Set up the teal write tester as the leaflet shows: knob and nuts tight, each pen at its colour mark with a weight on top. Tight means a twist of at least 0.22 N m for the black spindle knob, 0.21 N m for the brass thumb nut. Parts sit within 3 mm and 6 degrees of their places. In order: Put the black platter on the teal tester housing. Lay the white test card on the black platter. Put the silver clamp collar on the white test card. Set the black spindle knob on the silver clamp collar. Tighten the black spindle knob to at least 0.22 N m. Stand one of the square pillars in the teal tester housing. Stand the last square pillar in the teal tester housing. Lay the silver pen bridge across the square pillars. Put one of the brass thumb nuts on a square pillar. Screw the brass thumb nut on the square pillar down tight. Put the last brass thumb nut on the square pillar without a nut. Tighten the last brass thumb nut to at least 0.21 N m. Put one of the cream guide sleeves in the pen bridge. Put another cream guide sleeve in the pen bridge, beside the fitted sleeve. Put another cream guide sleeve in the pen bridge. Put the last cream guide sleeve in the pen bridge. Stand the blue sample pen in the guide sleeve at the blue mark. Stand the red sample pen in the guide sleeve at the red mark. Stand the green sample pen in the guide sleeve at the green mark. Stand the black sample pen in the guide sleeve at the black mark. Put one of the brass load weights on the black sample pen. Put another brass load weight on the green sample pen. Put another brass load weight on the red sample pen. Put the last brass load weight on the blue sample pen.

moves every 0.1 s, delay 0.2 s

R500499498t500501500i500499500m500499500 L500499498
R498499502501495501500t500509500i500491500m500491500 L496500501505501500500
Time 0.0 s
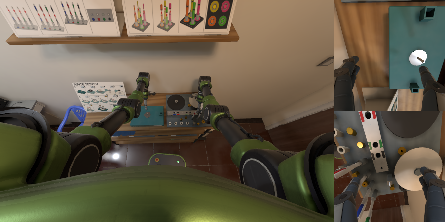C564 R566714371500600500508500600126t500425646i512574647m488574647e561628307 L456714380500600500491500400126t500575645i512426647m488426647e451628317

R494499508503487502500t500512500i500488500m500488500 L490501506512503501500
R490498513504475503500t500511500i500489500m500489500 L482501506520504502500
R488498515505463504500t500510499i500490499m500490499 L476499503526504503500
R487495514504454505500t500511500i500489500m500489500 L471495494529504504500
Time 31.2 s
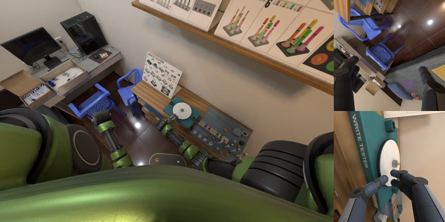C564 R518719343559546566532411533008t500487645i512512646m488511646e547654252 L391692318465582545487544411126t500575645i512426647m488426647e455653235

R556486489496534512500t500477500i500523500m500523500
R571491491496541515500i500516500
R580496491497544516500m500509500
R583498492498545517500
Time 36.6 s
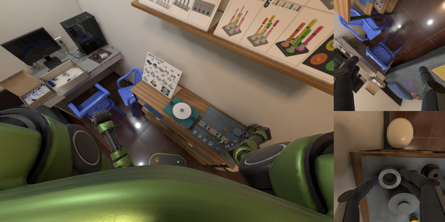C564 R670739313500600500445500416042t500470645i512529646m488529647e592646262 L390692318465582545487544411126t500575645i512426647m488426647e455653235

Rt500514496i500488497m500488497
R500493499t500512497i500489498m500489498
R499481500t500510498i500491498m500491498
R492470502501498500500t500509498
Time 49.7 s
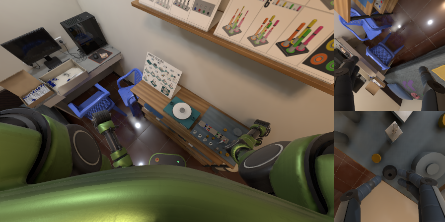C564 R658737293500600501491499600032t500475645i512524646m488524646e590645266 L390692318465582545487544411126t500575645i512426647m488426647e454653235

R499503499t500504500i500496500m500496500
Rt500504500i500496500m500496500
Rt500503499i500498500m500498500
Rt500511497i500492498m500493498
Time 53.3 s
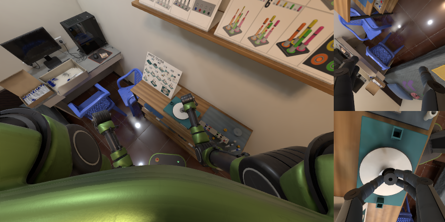C564 R533716365499600494476494403020t500481645i512518646m488519646e550652267 L391692318465582545487544411126t500575645i512426647m488426647e455653235

hold
hold
R500499500
R500499500500500501500
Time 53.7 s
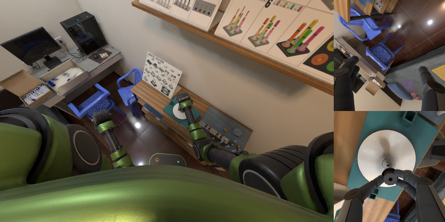C564 R530716367499600494483494402020t500481645i512518646m488519646e548651269 L391692318465582545487544411126t500575645i512426647m488426647e455653235

hold
hold
hold
hold
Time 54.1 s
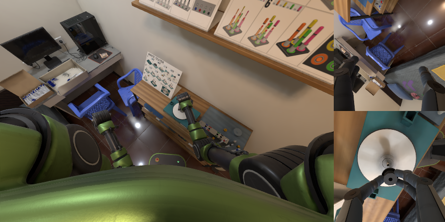C564 R530716367498600494483494402020t500481645i512518646m488519646e548651269 L391692318465582545487544411126t500575645i512426647m488426647e455653235

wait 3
R506503498
R511506497501500499500
R516509497
R516508497501500499500
R511507497501500499500
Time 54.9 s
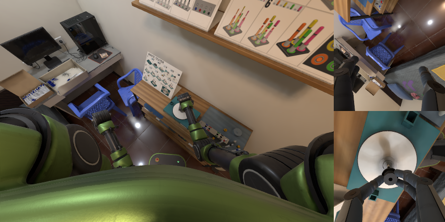C564 R533718367499600494483494402020t500481645i512518646m488519646e549651268 L391692318465582545487544411126t500575645i512426647m488426647e455653235

R506505498
R502506498
R501507499
hold
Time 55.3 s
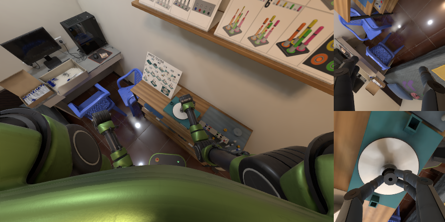C564 R535720366500600495483495402020t500481645i512518646m488519646e550651268 L391692318465582545487544411126t500575645i512426647m488426647e455653235

hold
hold
hold
hold
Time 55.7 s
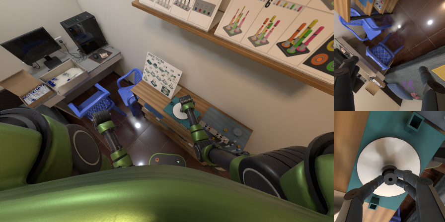C564 R535722366500600495483495402020t500481645i512518646m488519646e550651268 L391692318465582545487544411126t500575645i512426647m488426647e455653235

hold
R501500499
hold
R502500498
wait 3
R501501498
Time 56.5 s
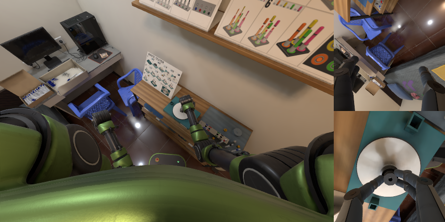C564 R536722366500600495483495402020t500481645i512518646m488519646e550651268 L391692318465582545487544411126t500575645i512426647m488426647e455653235

R502502498500502500500
R502502499500514500500
R503501499500530500500
R503500499499548500500
R504499498500562499500
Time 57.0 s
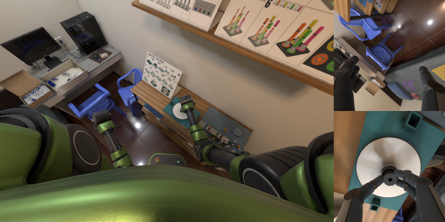C564 R536723366498600495464495407020t500481645i512517646m488519646e550651269 L391692318465582545487544411126t500575645i512426647m488426647e455653235

R504499498500571499500
R504499497500574499500
R503499497500575499500m500487496
R503499497500575499500
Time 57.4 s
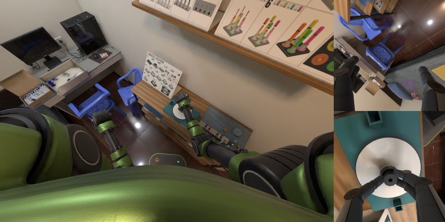C564 R536723366495600497413494451020t500482644i512517646m488520646e546648277 L391692318465582545487544411126t500575645i512426647m488426647e455653235

R503499497499575499500
R502499496499575499500
R502499496498575499500
R501499496498575499500
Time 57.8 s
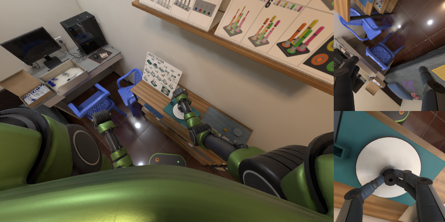C564 R536723365495600503411494544020t500482644i512517646m488520646e544641290 L391692318465582545487544411126t500575645i512426647m488426647e456653235

R501498497498576500500
R501498497499576500500
R501498497499576501500
R500499497499575501500
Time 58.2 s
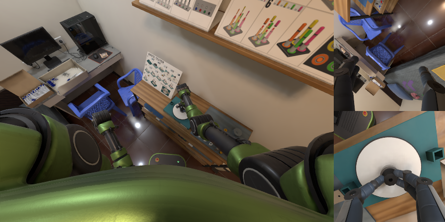C564 R535723365499600506476494597020t500482644i512517646m488520646e545636298 L391692318465582545487544411126t500575645i512426647m488426647e456653234

R500499498499575501500
R500498499499575501500
R500498499500576501500
R500498499500576502500
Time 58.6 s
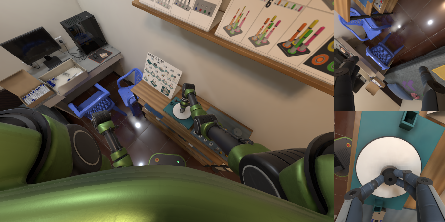C564 R535723365504600505558494582020t500482644i512517646m488519646e550638295 L391692318465582545487544411126t500575645i512426647m488426647e455653234

R501498499501576502500
R501498500501576502500
R501499500501576501500
R501499500501576501500
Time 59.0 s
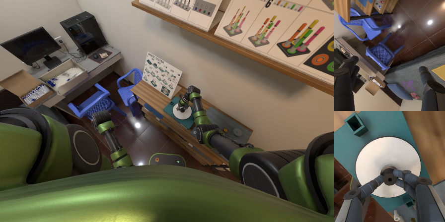C564 R535723365506600501598494519020t500481645i512516646m488518646e553645284 L391692318465582545487544411126t500575645i512426647m488426647e455653234

R502499500501575501500t500511497i500493497m500490496
R502499500502574501500
R502499500502565501500
R502499499503554500500t500509497i500496498m500493497
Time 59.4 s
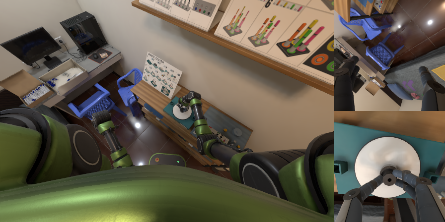C564 R535723366505600496578493438020t500480645i512515645m488518646e553650272 L391692318465582545487544411126t500575645i512426647m488426647e455653235

R502499499502535500500t500503499i500499499m500498499
R501499499502519500500t500499500i500501500m500501500
R501499499501508500500t500498500i500502500m500502500
Rt500497500i500504500m500503500
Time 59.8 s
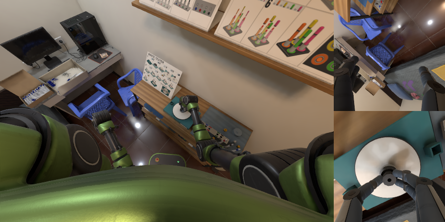C564 R535723366502600496539495408022t500478645i512516645m488519646e552652268 L391692318465582545487544411126t500575645i512426647m488426647e455653235

Rt500496500i500505500m500504500
R500499500t500493500i500510501m500507500
Rt500495500m500507500
Ri500507501
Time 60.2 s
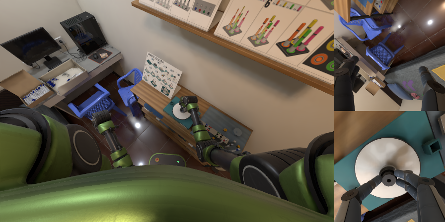C564 R535723366502600496538495408034t500473645i512523646m488524646e552652267 L391692318465582545487544411126t500575645i512426647m488426647e455653235

Rm500503501
hold
hold
R500499500
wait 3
R499493499500493500500
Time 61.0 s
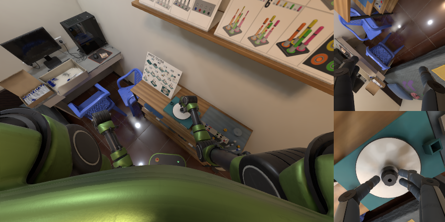C564 R535723366502600496538495408040t500471645i512527646m488528647e552652268 L391692318465582545487544411126t500575645i512426647m488426647e455653235

R499487498500484500500
R500484499500469500500
R500486500500456500500
R500491501500443500500
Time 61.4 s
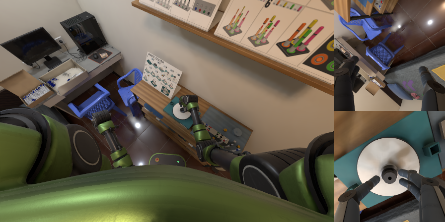C564 R535720366503600496552495415040t500471645i512528646m488528647e552652268 L391692318465582545487544411126t500575645i512426647m488426647e455653235

R499496501500435501500
R499498503500430501500
R499499503500428502500
R499498503500427502500
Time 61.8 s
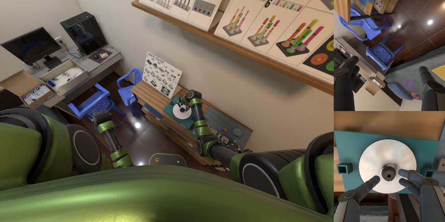C564 R535718367506600499595494468040t500471645i512528646m488528647e553649276 L391692318465582545487544411126t500575645i512426647m488426647e455653235

R499498502499428501500
R500498502499428501500
R500499501499428500500
R500498500499428500500
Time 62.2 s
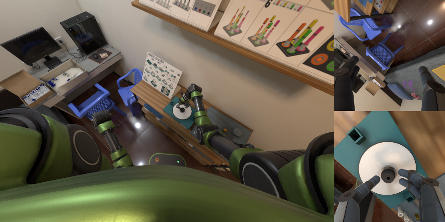C564 R535718368504600504587495549040t500471645i512528646m488528647e553642290 L390692318465582545487544411126t500575645i512426647m488426647e455653235

R500498499499428500500
R500498499498428499500
R501499499499428499500
R501499498499427499500
